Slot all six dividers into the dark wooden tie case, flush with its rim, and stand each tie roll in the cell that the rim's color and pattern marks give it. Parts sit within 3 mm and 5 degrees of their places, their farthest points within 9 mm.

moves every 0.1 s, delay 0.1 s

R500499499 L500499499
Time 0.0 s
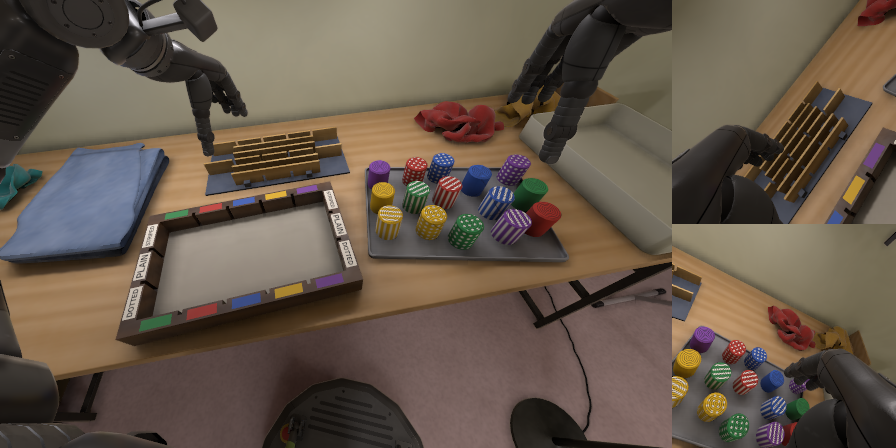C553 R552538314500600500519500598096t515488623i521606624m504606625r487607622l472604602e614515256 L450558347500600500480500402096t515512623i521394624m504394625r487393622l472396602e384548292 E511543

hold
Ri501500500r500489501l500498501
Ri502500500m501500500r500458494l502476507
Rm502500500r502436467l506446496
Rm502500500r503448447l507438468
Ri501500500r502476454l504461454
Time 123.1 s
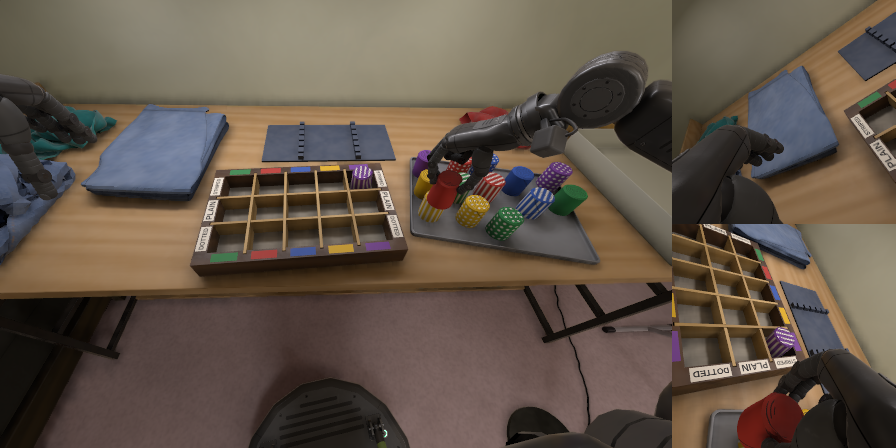C553 R552581339501600500422501563035t515520624i524571626m506570625r490541564l478539559e627544273 L408558319500600499519499402096t515512623i521394624m504394625r487393622l472396602e368548243 E489543

R439499501e472483539
R439498500
R439498500
R440499501
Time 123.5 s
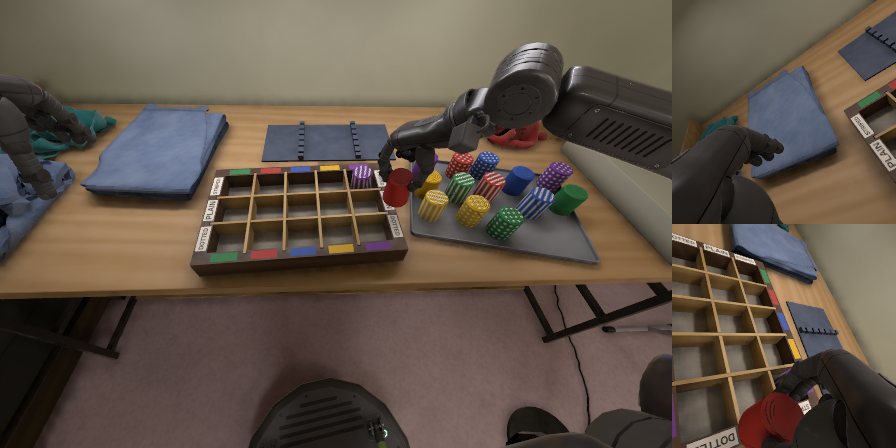C553 R526581340501600500422501563035t515520624i524571626m506570625r490541564l478539559e613537292 L408557319500600499519499402096t515512623i521394624m504394625r487393622l472396602e368548243 E489543

R440499501e455486536
R440499501
R440498501
R440499501
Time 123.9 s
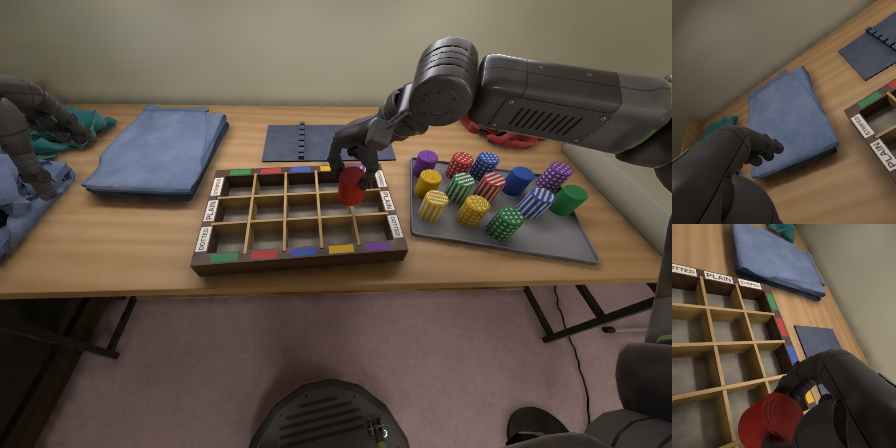C553 R503581340501600500422501563035t515520624i524571626m506570625r490541564l478539559e595533305 L409558319500600499519499402096t515512623i521394624m504394625r487393622l472396602e368548243 E489543

R439499501e446492524
R440500501e444493520
R441502500e444494516
R446505500
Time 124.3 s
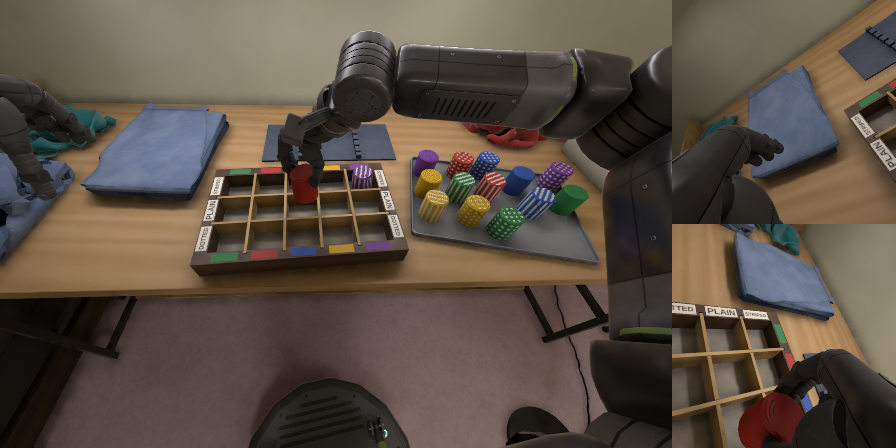C553 R480581341501600500422501563035t515520624i524571626m506570625r490541564l478539559e574530313 L409557319500600499519499402096t515512623i521394624m504394625r487393622l472396602e368548243 E489543

R458509500
R472510500
R487506500
hold
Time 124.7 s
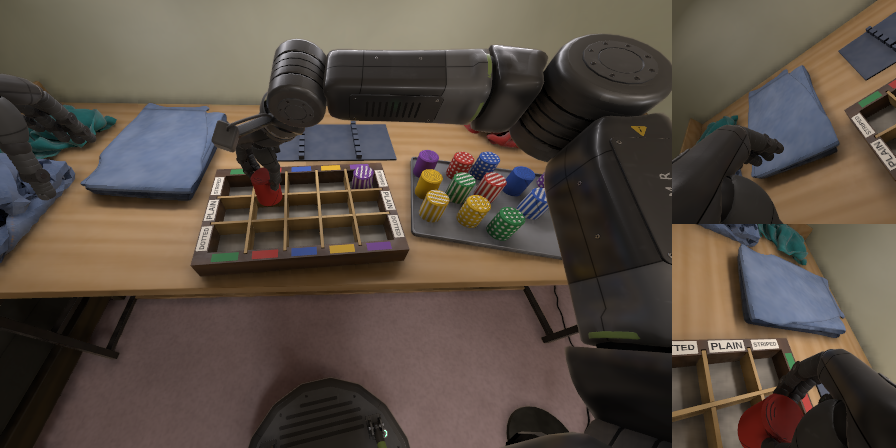C553 R466584341501600500422501563035t515520624i524571626m506570625r490541565l478539559e563531315 L409557319500600499519499402096t515512623i521394624m504394625r487393622l472396602e369548243 E489543

R501499500
R501499499
hold
hold
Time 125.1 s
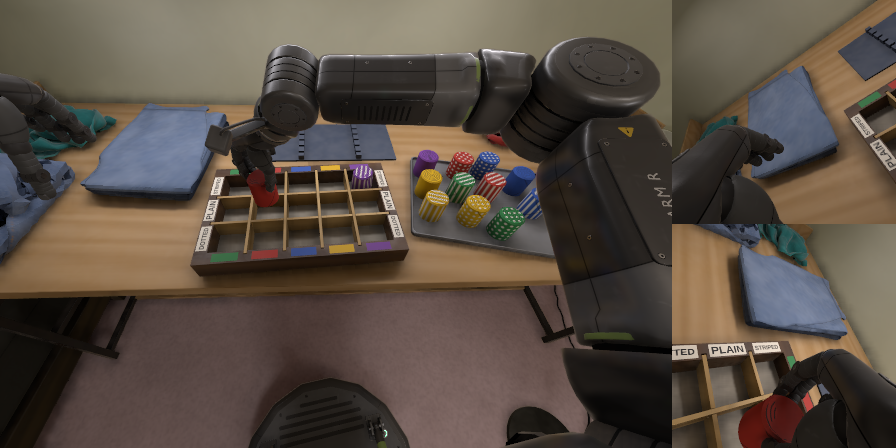C553 R464585341501600500422501563035t515520624i524571626m506570625r490541564l478539559e562532315 L409557319500600500519499402096t515512623i521394624m504394625r487393622l472396602e368548243 E489543

hold
R503499499
hold
R503499499
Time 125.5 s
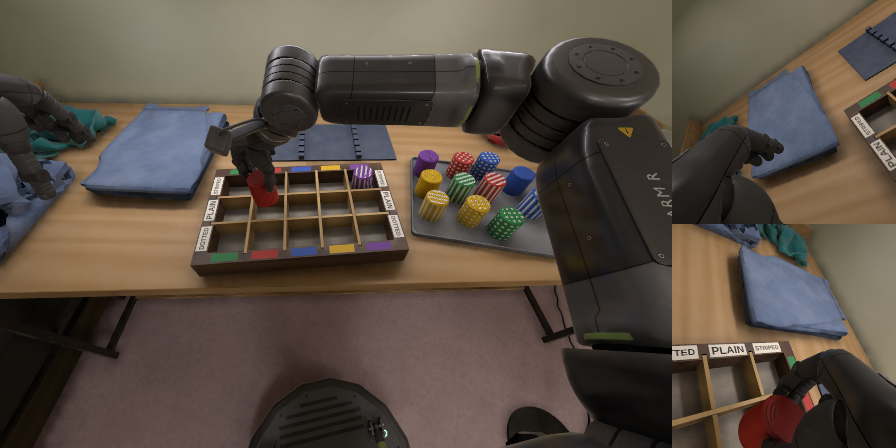C553 R465585341501600500422500563035t515520624i524571626m506570625r490541564l478539559e562532315 L409557319500600499519499402096t515512623i521394624m504394625r487393622l472396602e369548243 E489543

hold
hold
R500508499
R500518498
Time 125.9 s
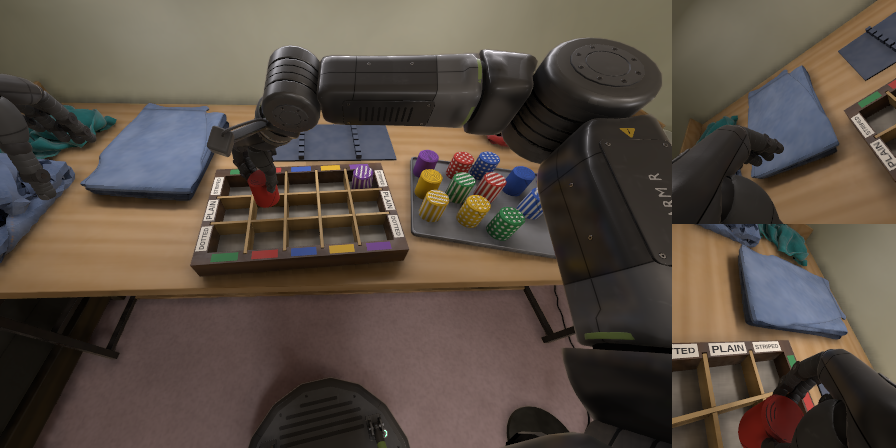C553 R465585341501600500422500563035t515520624i524571626m506570625r490541565l478539559e562532315 L409557319500600499519499402096t515512623i521394624m504394625r487393622l472396602e369548243 E489543

R500531498e497514503
R500535499e498515503
R501531499
R501522499
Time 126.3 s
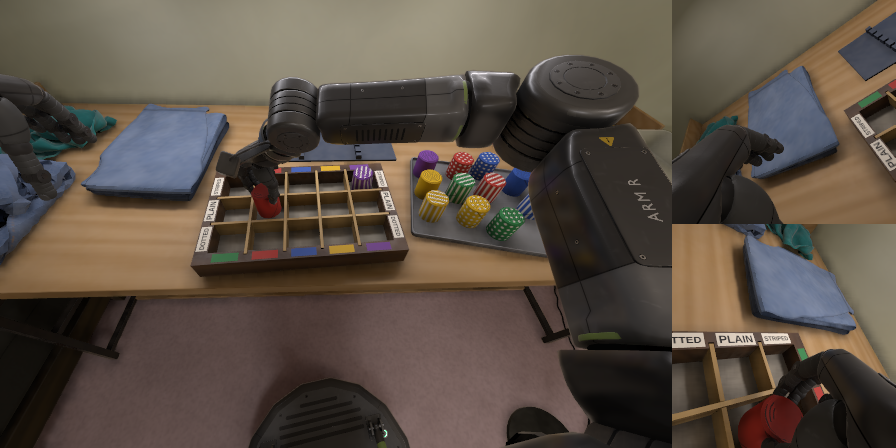C553 R464597341501600500422501563035t515520624i524571626m506570625r490541565l478539559e561538317 L409558319500600500519499402096t515512623i521394624m504394625r487393622l472396602e368548243 E489543

R501510499t500499500i500502500m500503500r500500501
R501504499t500494500i500508500m500509500l501500501
R501501499t500491500i500511500m500513500r500500501
Ri500509500
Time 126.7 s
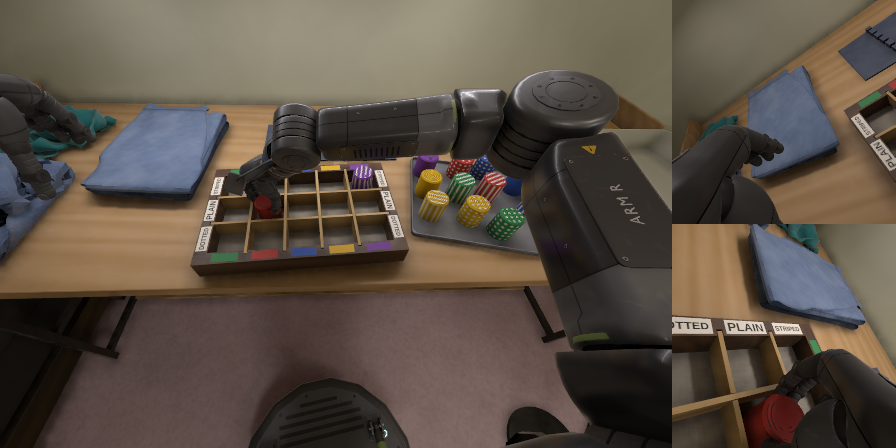C553 R464601341501600500422500563040t515519624i524574626m506573626r490540565l478539559e561539317 L409557319500600499519499402096t515512623i521394624m504394625r487393622l472396602e369548243 E489543

Ri500508500
Ri500508500
Ri501509500
Ri501509500
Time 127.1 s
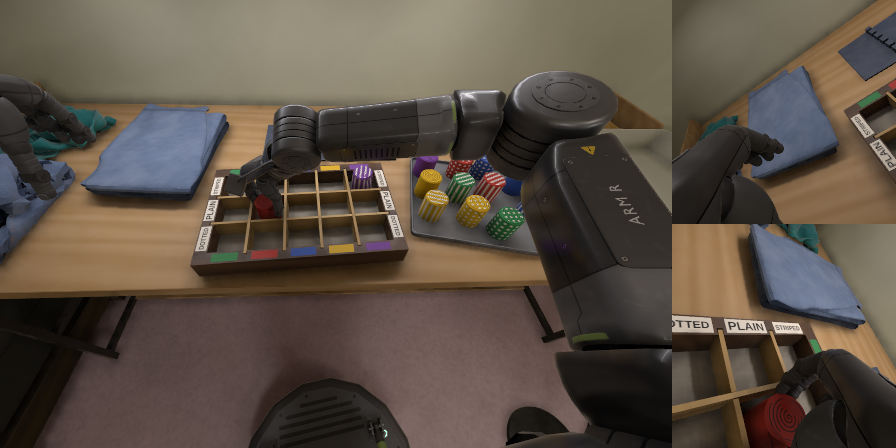C553 R464601341501600500422500563054t515511624i523578625m506583625r490541566l479539559e561540317 L409557319500600500519499402096t515512623i521394624m504394625r487393622l472396602e368548243 E489543

R500494500i501510500
R500486500
R504474499i501510500
R513463498500502500500i500499500
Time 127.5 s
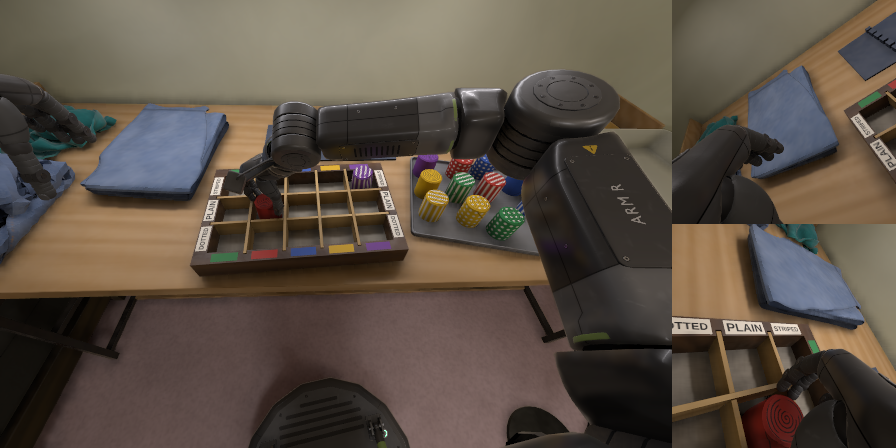C553 R464600341501600500422500563059t515511624i524586625m506583625r490541566l479539559e561539317 L409558319500600499519499402096t515512623i521394624m504394625r487393622l472396602e368548243 E489543

R528464498500504500500i500496500e526481493
R545477497500506500500i500495500e539485490
R557493497500507500500i500497500e550493487
R561499497500508500500
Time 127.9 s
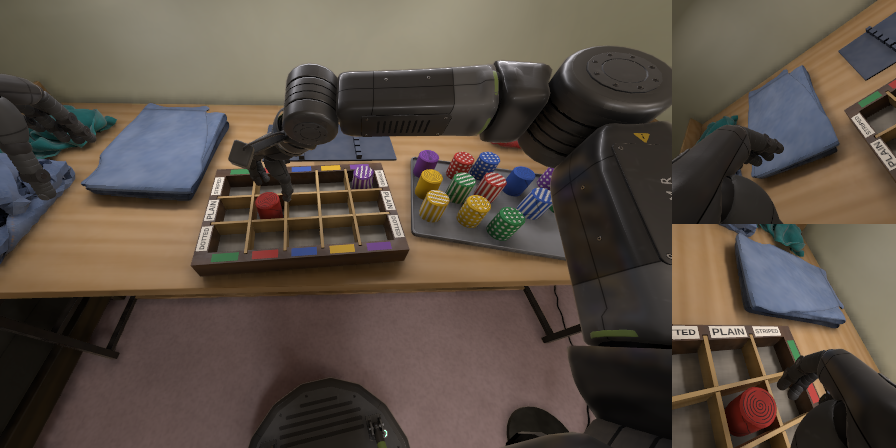C553 R476588340501600500426500567058t515511624i524584625m506583625r490541566l479539559e575532313 L409558319500600500519499402096t515512623i521394624m504394625r487393622l472396602e369548243 E489543

R560499497500509500500
R561499497500509500500
R560499496500508500500e550505475
R561499496499508500500e549505471
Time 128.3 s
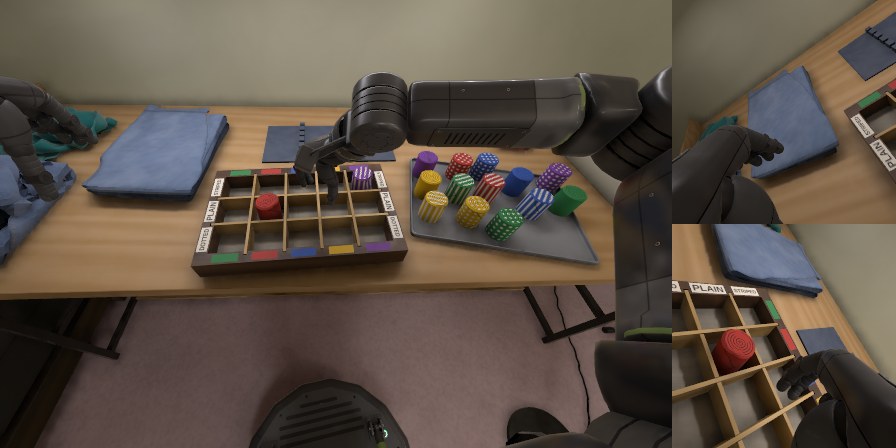C553 R498589340500600501434499575057t515511624i524583625m506583625r490541566l479539559e595534305 L408558319500600499519499402096t515512623i521394624m504394625r487393622l472396602e368548243 E489543

R560499496499508500500e546505468
R561498497500508500500
R561499496500508499500
R561499497500508499500
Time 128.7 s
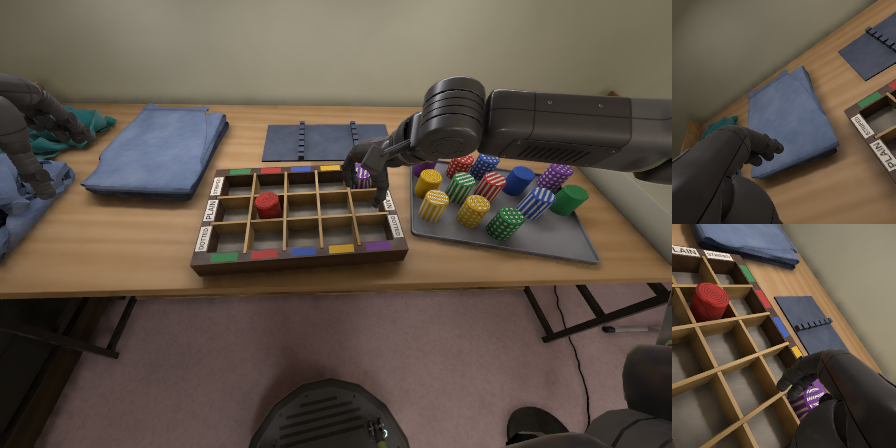C553 R521588338500600500442499582057t515511624i524583625m506583625r490541566l479539559e613537291 L409557319500600500519499402096t515512623i521394624m504394625r487393622l472396602e368548243 E489543

R560499497500508499500
R560499497500509500500
R560499496500509500500
R560499497500509500500
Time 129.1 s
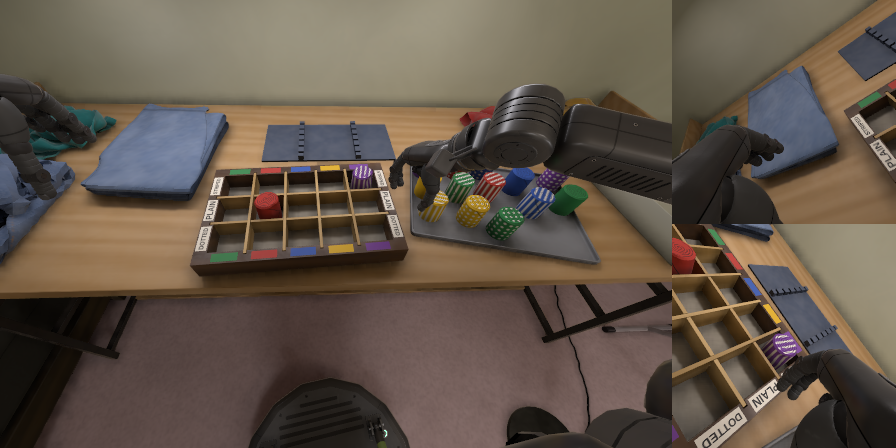C553 R544588337500600501452499588057t515511624i524583625m506583625r490541566l479539559e626543275 L408557319500600499519499402096t515512623i521394624m504394625r487393622l472396602e368548243 E489543

R560499497499508499500
R560499497499508499500
R559499497500508500500
R560499496500508500500
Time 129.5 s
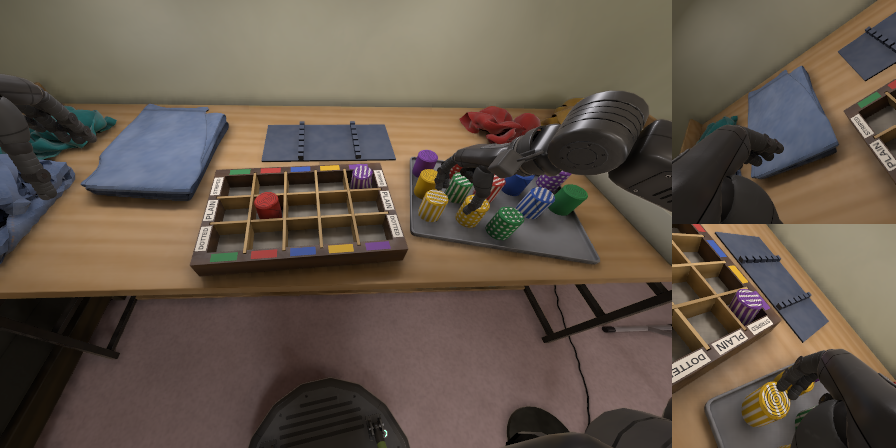C553 R566588337500600500461500592057t515511624i524583625m506583625r490541566l479539559e633549258 L408557319500600499519499402096t515512623i521394624m504394625r487393622l472396602e368548243 E489543

R558501496500508500500
R556505496500507499500e505515467
R548509497500505499500e503514473 Le500500500
R535511498500503499500e501511482
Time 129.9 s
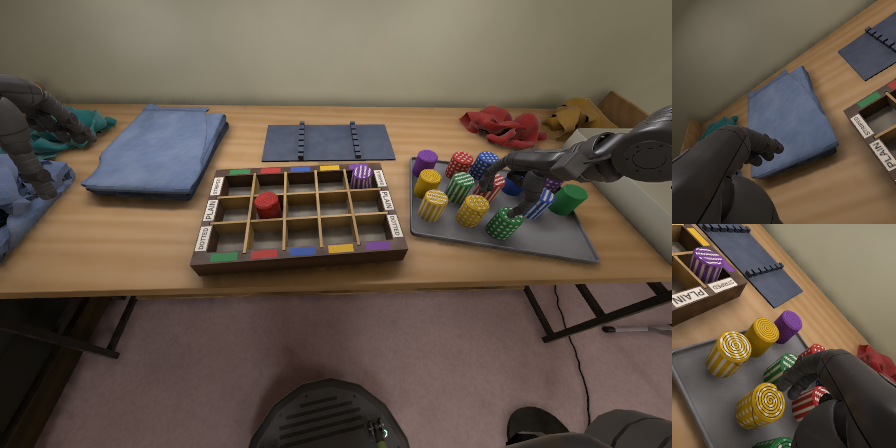C553 R586589336500600500470500595057t515511624i524583625m506583625r490541566l479539559e635553247 L408557319500600500519499402096t515512623i521394624m504394625r487393622l472396602e368548243 E489543

R520508499
R509506499
hold
hold
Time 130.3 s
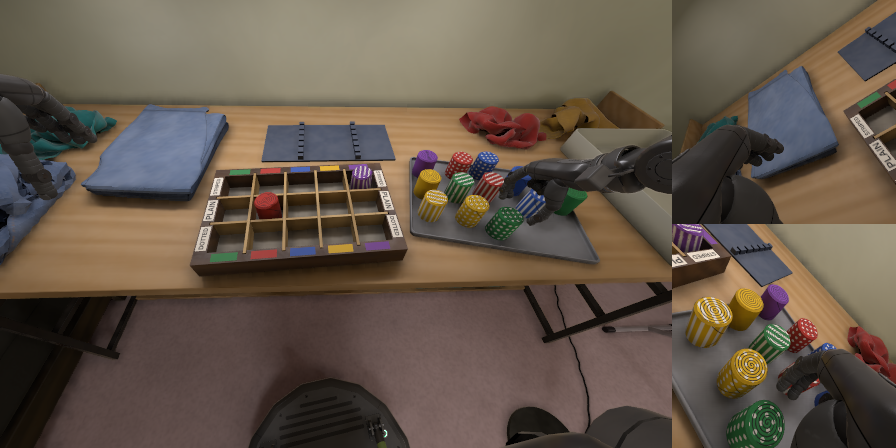C553 R596593335500600500472500596057t515511624i524583625m506583625r490541566l479539559e636556242 L408557319500600500519500402096t515512623i521394624m504394625r487393622l472396602e368548243 E489543

hold
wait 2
R499498499
R498498500
hold
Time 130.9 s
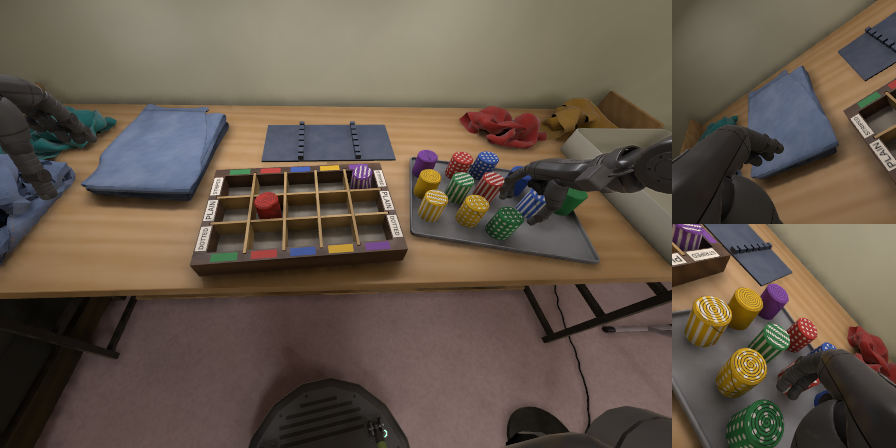C553 R596593335501600500472500596057t515511624i524583625m506583625r490541566l479539559e636556242 L408557319500600500519499402096t515512623i521394624m504394625r487393622l472396602e368548243 E489543

hold
hold
R499504498
R499510498
R499516498
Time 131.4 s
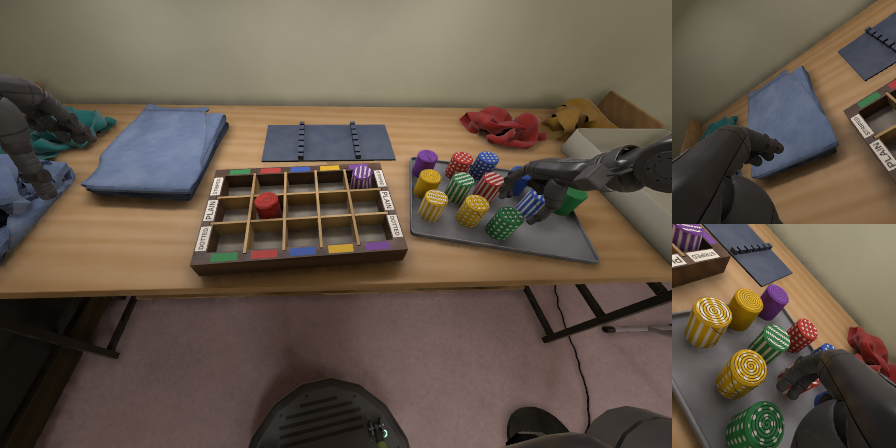C553 R595594335501600500472500596057t515511624i524583625m506583625r490541566l479539559e636556242 L408557319500600500519499402096t515512623i521394624m504394625r487393622l472396602e368548243 E489543

R500518499
R500517499
R500514499t500503500i500497500m500497500
R499508499t500509500i500492500m500491500
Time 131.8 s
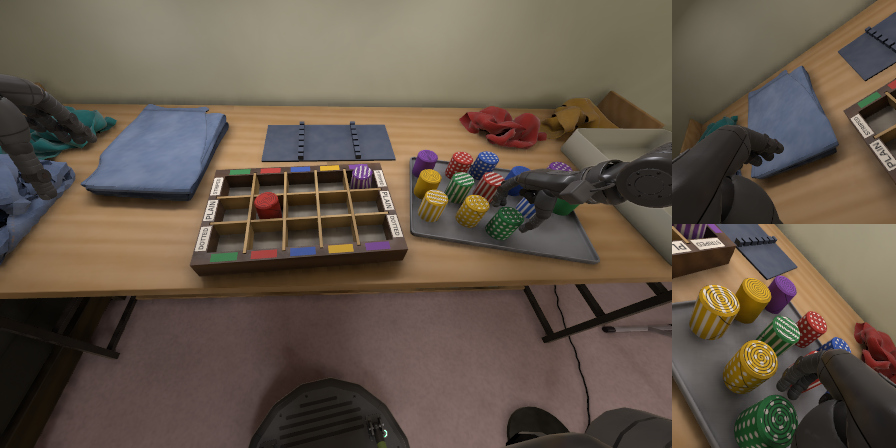C553 R595600335501600500472500596057t515511624i524583625m506583625r490541566l479539559e636556242 L408557319500600499519499402096t515512623i521394624m504394625r487393622l472396602e368548243 E489543

R499504499t500502500i500499500m500499500
Rt500504500i500499500m500498500r500500499l500500499
Rt500502500i500496500m500496500r500500501l500499500
Rt500504500i500495500
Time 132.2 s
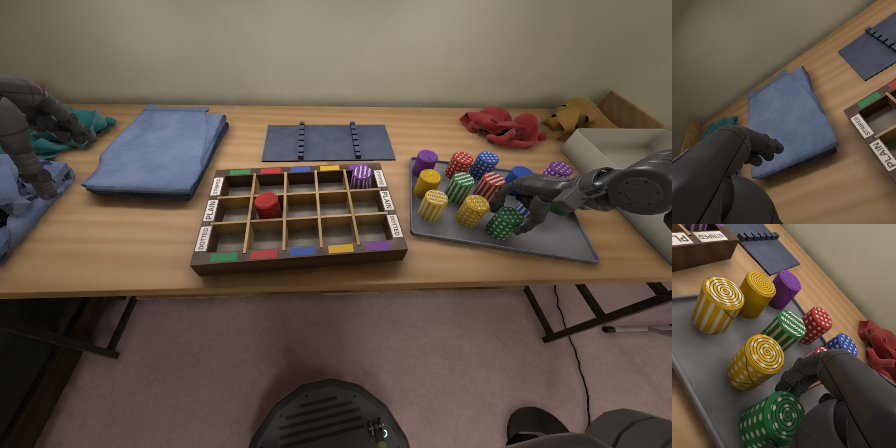C553 R595602335501600500472500596049t515515624i524580625m506579626r490541566l479539559e636556241 L408557319500600500519499402096t515512623i521394624m504394625r487393622l472396602e368548243 E489543

Rt500504500i500495500m500495500r500500501l500500501
Rt500501500i500499500m500499500
Rt500503500i500498500m500498499r500500498l500501499
Rt500503500i500498500m500497499r500500497l500500498
Rl500500497
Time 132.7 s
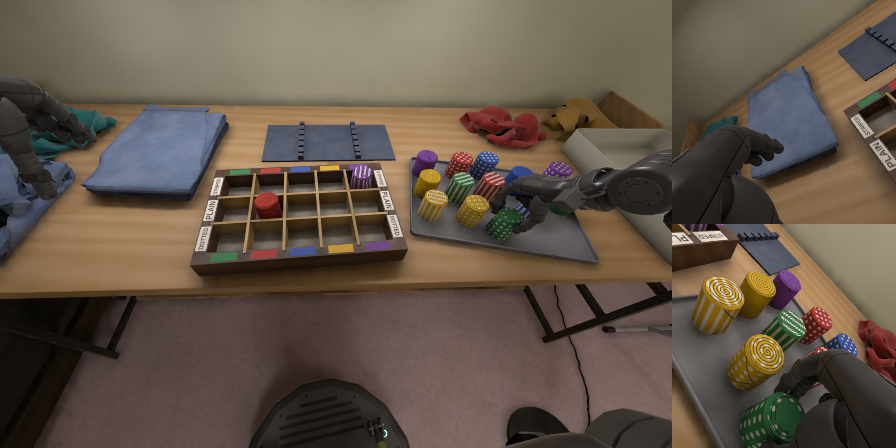C553 R595602335501600500472500596041t515518624i524575626m506574626r490540566l479539560e636556241 L408557319500600499519499402096t515512623i521394624m504394625r487393622l472396602e368548243 E489543

Rt500504500i500498500r500500497
Ri500498500m500498500l500501498
R500494499i500498500m500497500
R500485499t500504500i500497500
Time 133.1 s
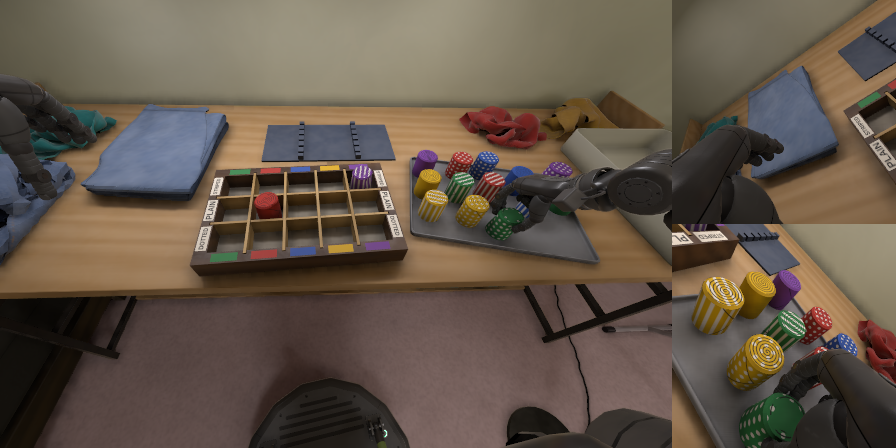C553 R595602335501600500472500596037t515521625i524573626m506572625r490540562l478540556e636556241 L408557319500600499519499402096t515512623i521394624m504394625r487393622l472396602e368548243 E489543

R499471499t500503499
R499457499m500497499
R491450499500499500500m500497500r500500501l501499501
R477455498500497500500
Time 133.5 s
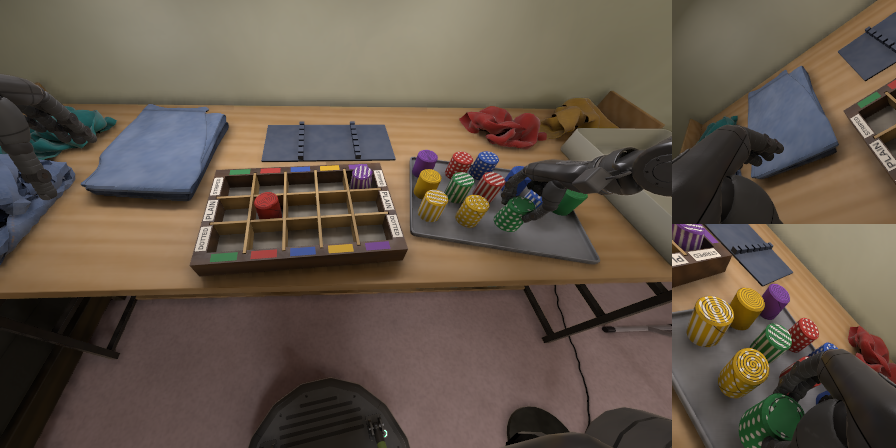C553 R595588335500600500472500596034t515522624i524571626m506570625r490540562l479540556e636555243 L408557319500600500519499402096t515512623i521394624m504394625r487393622l472396602e368548243 E489543

R460468496500495500500t500502500
R448484494500494500500r500500501l500500501
R442494494500493500500m500499499
R439499494500493500500
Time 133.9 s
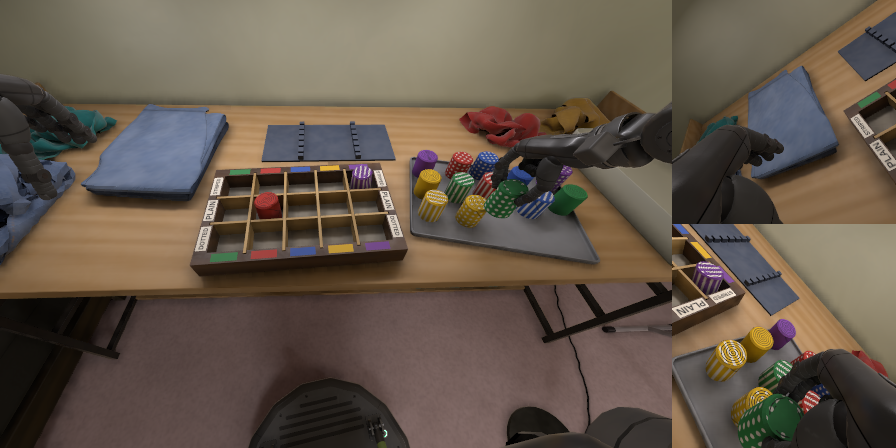C553 R580580333501600501466500594033t515521624i524571626m506569626r491540563l479539557e635552249 L408557319500600499519499402096t515512623i521394624m504394625r487393622l472396602e368548243 E489543

R439500494500492500500r499500501l500500501
R439500493500492500500m500499500e488483539
R439499493499492501500e484480540 Le499498498
R440499493500493501500e480478542
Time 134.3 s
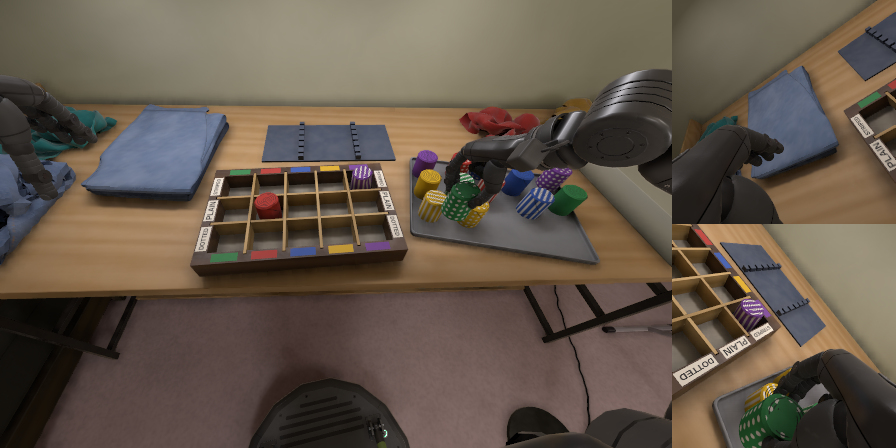C553 R557581332501600500457500590033t515522624i524571626m506570625r490540564l479539558e632548263 L408558319500600499519499402096t515512623i521394624m504394625r487393622l472396602e368548243 E489543

R440499494500493500500e477478544
R440499494500493500500e472479545
R439499494500492500500e466478546
R440499493500493501500
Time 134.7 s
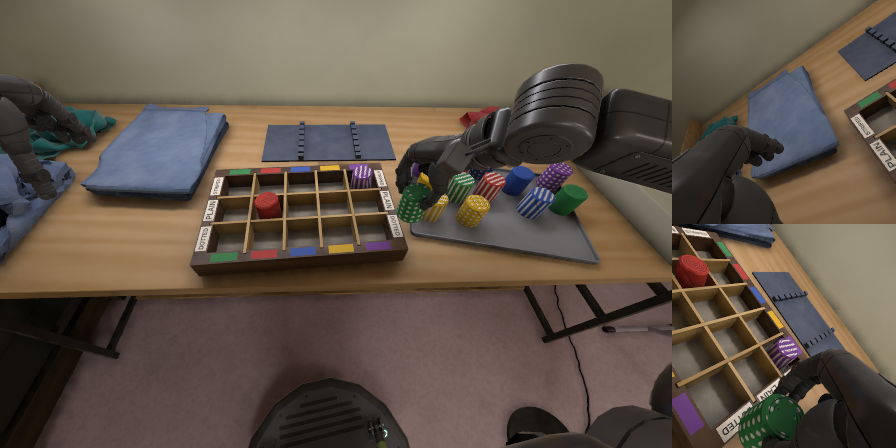C553 R534581329501600500449501586033t515522624i524571626m506570625r490540564l479539558e623538279 L408557319500600499519499402096t515512623i521394624m504394625r487393622l472396602e368547243 E489543

R440498493500493501500
R441499493500493501500
R440499493500492500500e451487538
R440499494501492500500e447486534
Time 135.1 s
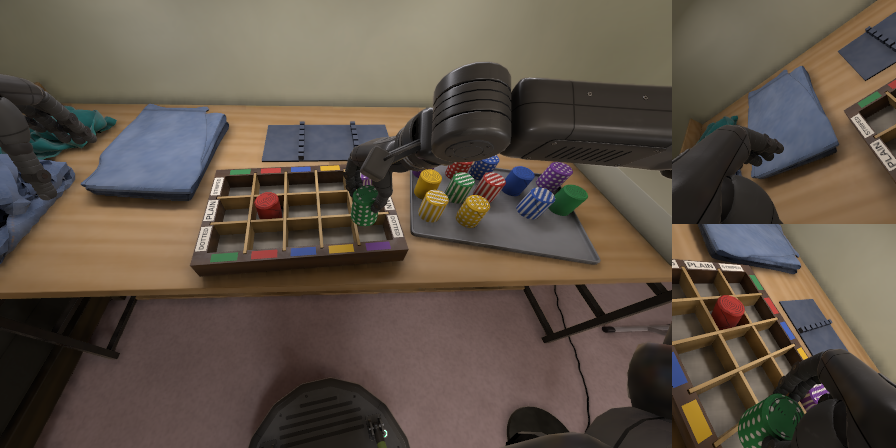C553 R512581327501600500441501580033t515522624i524571626m506569625r490540564l479539558e607532295 L408558319500600499519499402096t515512623i521394624m504394625r487393622l472396602e368547243 E489543

R440499493501492500500e447487530
R441499493500493501500e446490525
R441499493500493501500e446495522
R441499494500493501500e443495518
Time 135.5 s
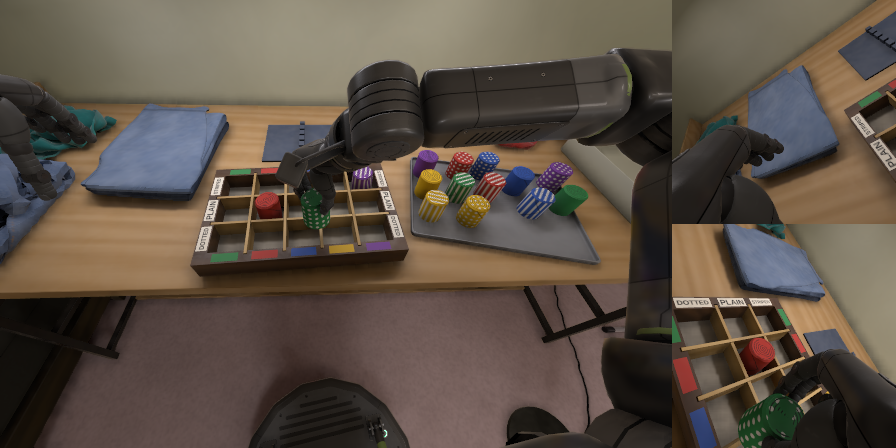C553 R486581324501600500432501573033t515522624i524571626m506569625r490540564l479539558e582526309 L409558319500600499519499402096t515512623i521394624m504394625r487393622l472396602e368547242 E489543

R441499494501492501500
R441499494500493501500
R443501493500493501500
R444504494500494500500e445502504
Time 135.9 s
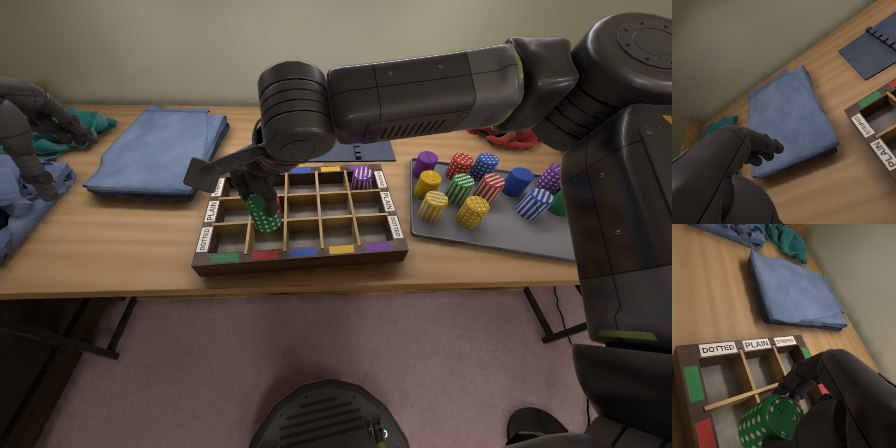C553 R466582323501600500426501567033t515522624i524571626m506569625r490540564l479539558e566526313 L409558319500600499519499402096t515512623i521394624m504394625r487393622l472396602e368547243 E489543

R452507495501495501500
R465509496
R481507497501499501500
R493504498
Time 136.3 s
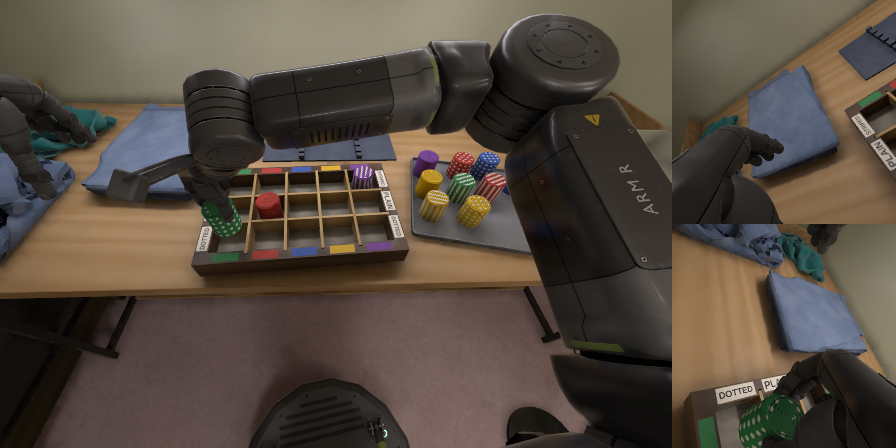C553 R449584321501600500422501563033t515522624i524571626m506569625r490540564l479539558e548528314 L409558319500600500519499402096t515512623i521394624m504394625r487393622l472396602e369547242 E489543

hold
hold
hold
hold
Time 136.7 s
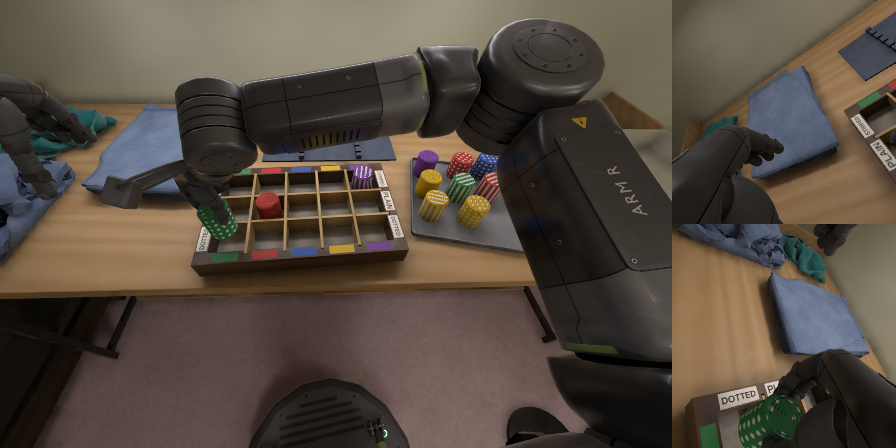C553 R448585321500600500422500563033t515522624i524571626m506569625r490540564l479539558e546528314 L409558319500600500519499402096t515512623i521394624m504394625r487393622l472396602e369547243 E489543

hold
R502498500
R503498500
hold
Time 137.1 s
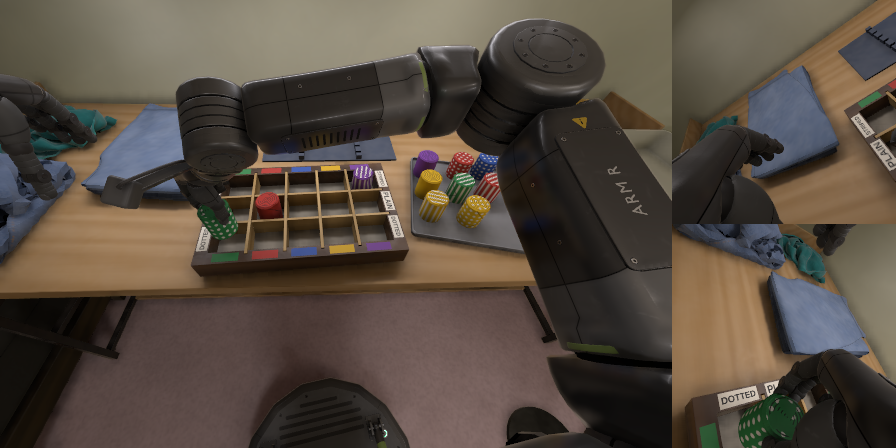C553 R448585321500600500422500563033t515522624i524571626m506569625r490540564l479539558e546528314 L409558319500600499519499402096t515512623i521394624m504394625r487393622l472396602e369547243 E489543

R502499499
hold
hold
R501508498
R501519497
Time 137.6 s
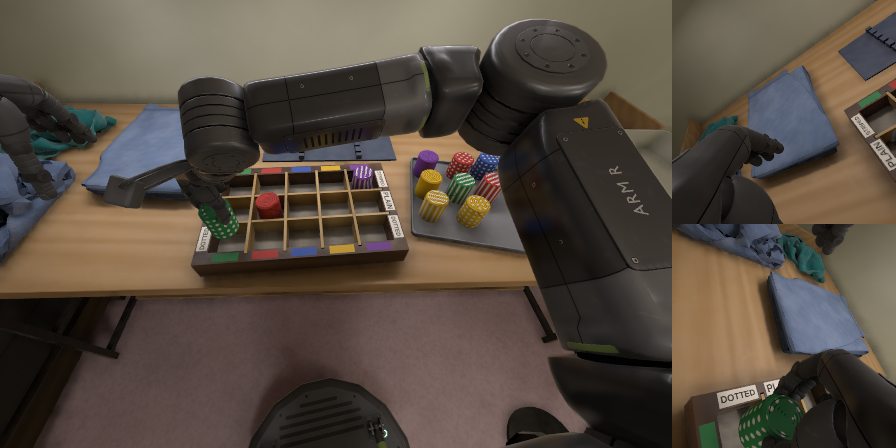C553 R448586321500600501422500563033t515522624i524571626m506569625r490540564l479539558e546529314 L409558319500600500519499402096t515512623i521394624m504394625r487393622l472396602e369547243 E489543

R501531497
R501535499
R501531499e496516503
R501522499t500501500e498511502
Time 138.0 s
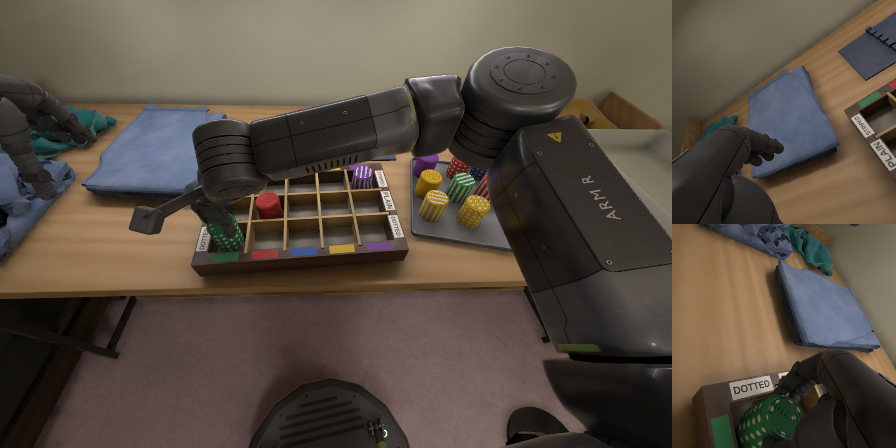C553 R448597320501600500422500563033t515522624i524571626m506569625r490540564l479539558e546534316 L409558319500600499519499402096t515512623i521394624m504394625r487393622l472396602e369547243 E489543

R501511499t500498500i500502500m500503500r500500501e499506501
Rt500493500i500508500m500509500l500500501e498502500
R501501499t500490500i500512500m500513500r500500502
Rt500491500
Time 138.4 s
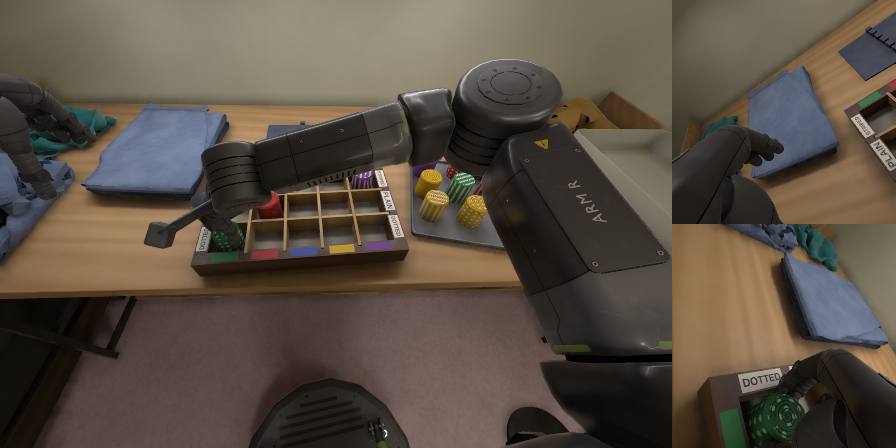C553 R448601320500600500422500563042t515518624i524575626m506575626r490540565l478539559e545537316 L409557319500600500519500402096t515512623i521394624m504394625r487393622l472396602e369547243 E489543

hold
Ri500507500
Ri500507500
Ri501508500
R500494500i501508500
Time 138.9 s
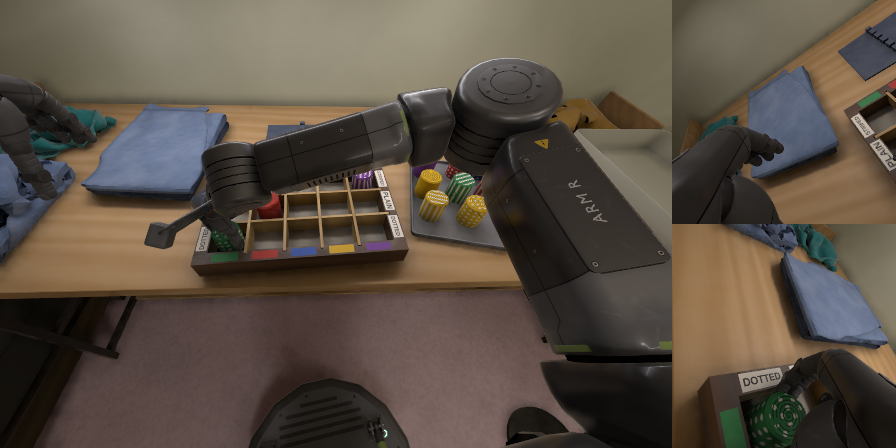C553 R448601320500600501422500563055t515511624i523579625m506583626r490540566l478539559e545537316 L409558319500600499519499402096t515512623i521394624m504394625r487393622l472396602e368547243 E489543

R500485500i501509500
R505473500i502509499
R514463501i501500500
R529466504i500496500
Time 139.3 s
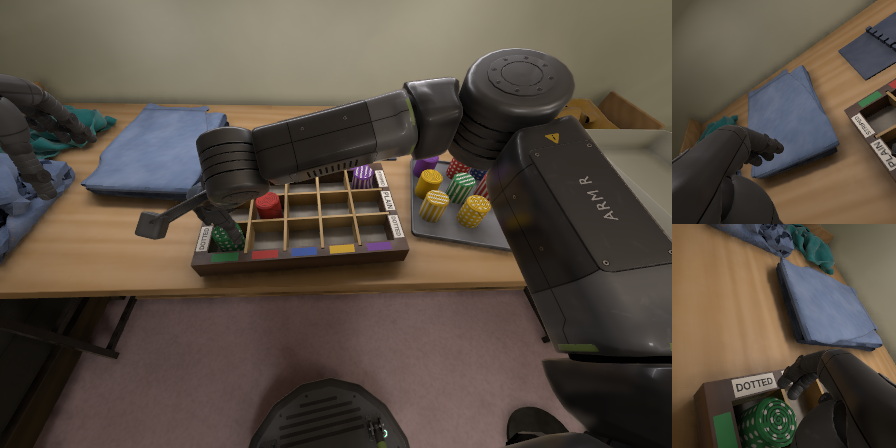C553 R449595320500600500422500563060t515511624i524588625m506583626r490540566l478539559e546535316 L409558319500600499519499402096t515512623i521394624m504394625r487393622l472396602e369547242 E489543

R545478507e545488498
R557492509e555496497
R562498510e559501494
R561500509e560503490
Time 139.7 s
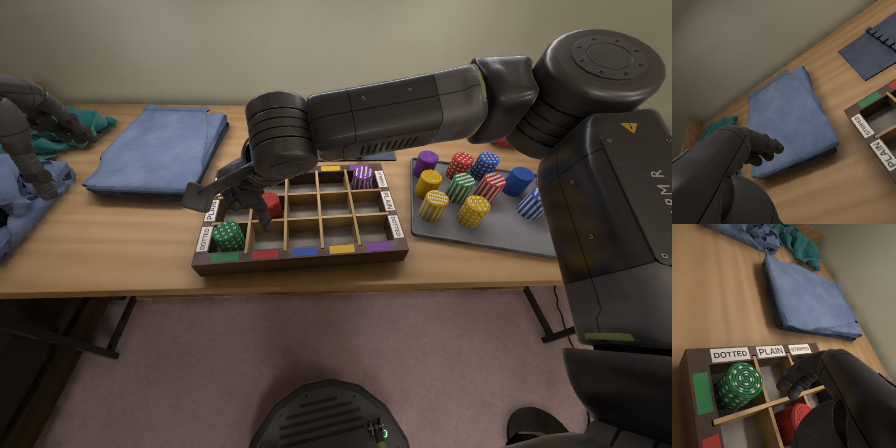C553 R466588324500600501422500563058t515511624i524584625m506583626r490540566l478539559e561530315 L409558319500600500519499402096t515512623i521394624m504394625r487393622l472396602e368547243 E489543

R561499509 Le500503501
R561499509
R561500509
R561498510e556507473
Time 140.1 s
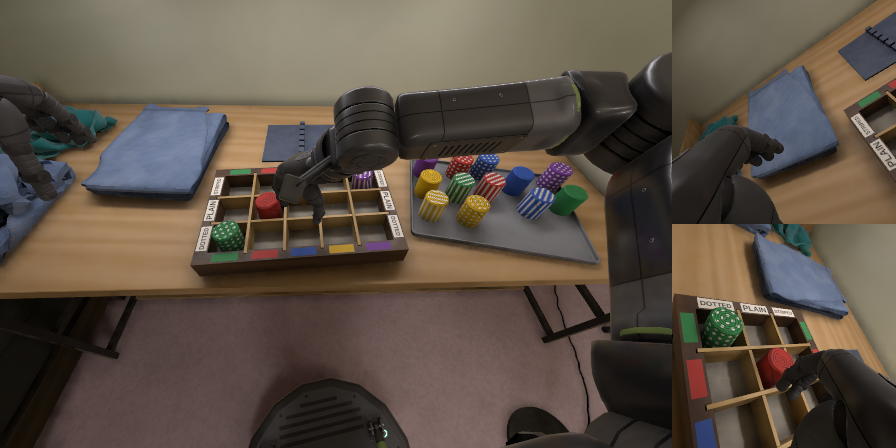C553 R492588328500600501422500563057t515511624i524584625m506583626r490540566l478539559e590533308 L409558319500600499519499402096t515512623i521394624m504394625r487393622l472396602e368548243 E489543

R560498509e554507469
R560498509e550508466
R561499510
R561499510
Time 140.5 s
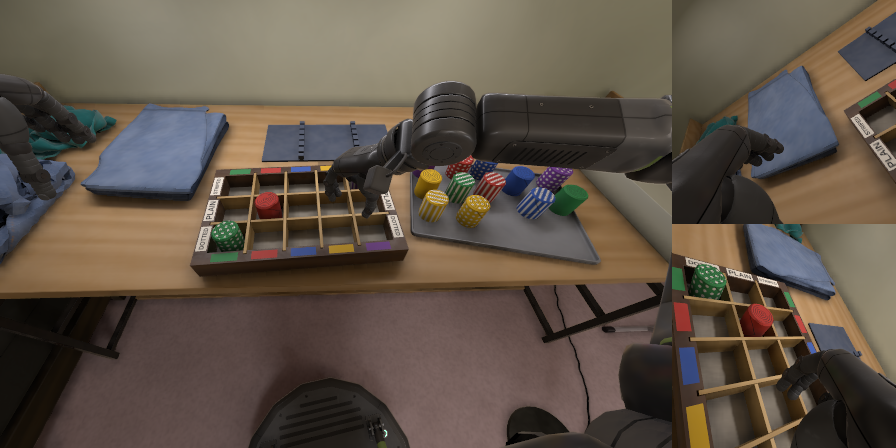C553 R511588331500600501422500563057t515511624i524584625m506583626r490540566l478539559e605535299 L409557319500600500519499402096t515512623i521394624m504394625r487393622l472396602e368548243 E489543

R560500510
R560499510
R560499509
R561499509
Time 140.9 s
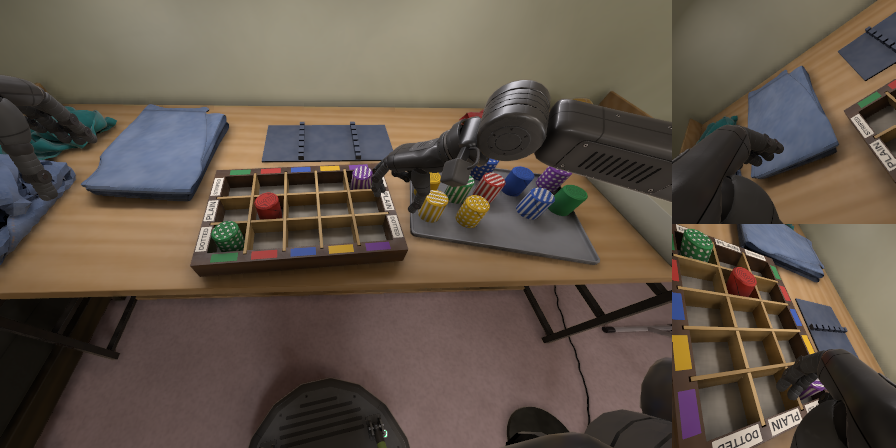C553 R537588336500600501422500563057t515511624i524584625m506583626r490540566l478539559e623543280 L408558319500600499519499402096t515512623i521394624m504394625r487393622l472396602e368548243 E489543

R561499509
R559499510
R559499510
R558501509
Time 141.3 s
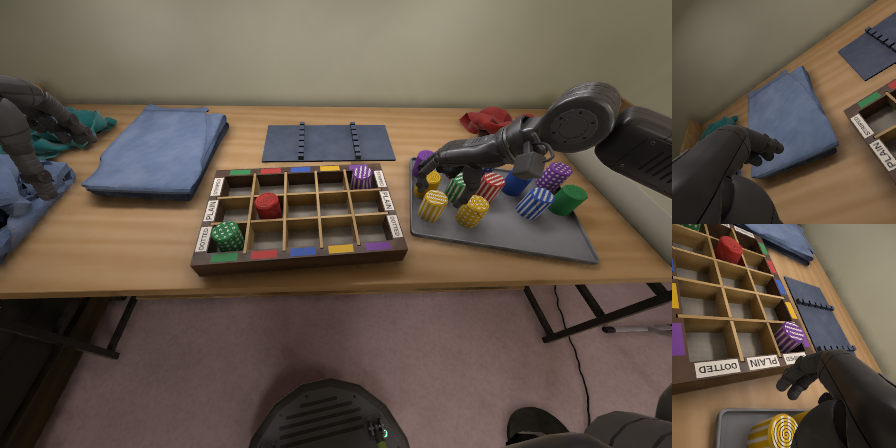C553 R557588339500600500422500563057t515511624i524584625m506583626r490540566l478539559e629546270 L408558319500600500519499402096t515512623i521394624m504394625r487393622l472396602e368548243 E489543

R558505509
R549509507
R536511505
R521509502
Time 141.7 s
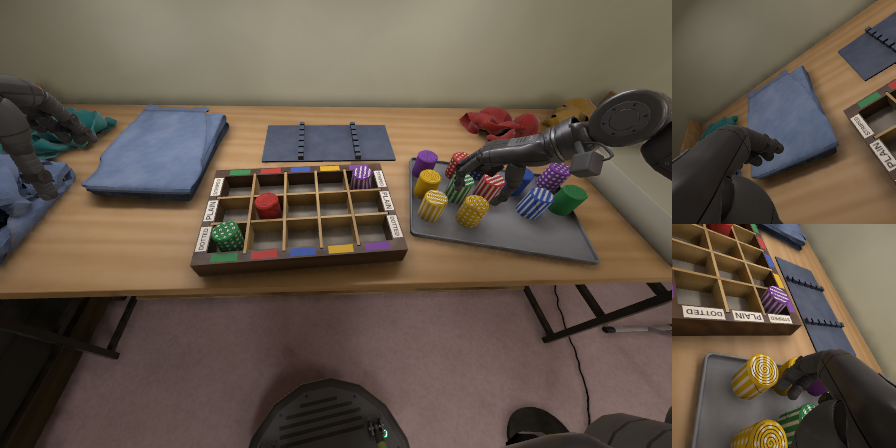C553 R577591343500600500422500563057t515511624i524584625m506583626r490540566l478539559e632549261 L408558319500600499519499402096t515512623i521394624m504394625r487393622l472396602e368548243 E489543

R509504501
hold
hold
R499499499
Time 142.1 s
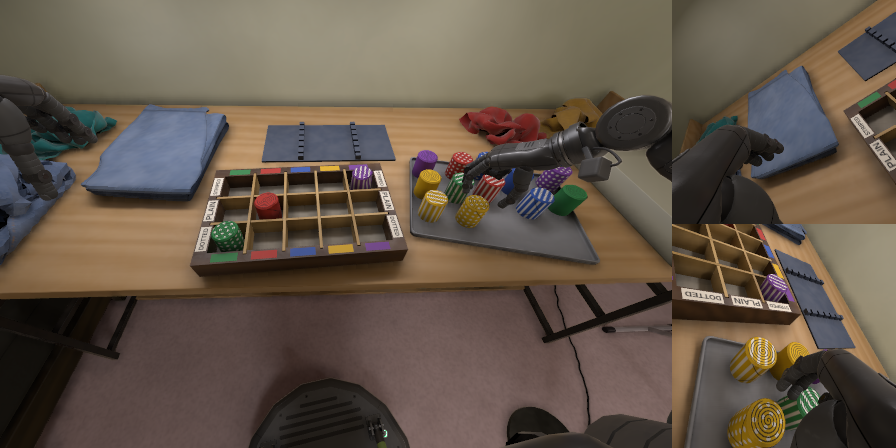C553 R581593343500600500422500563057t515511624i524584625m506583626r490540566l478539559e633550260 L408558319500600499519499402096t515512623i521394624m504394625r487393622l472396602e368548243 E489543

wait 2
R498499499
hold
R498499499
hold
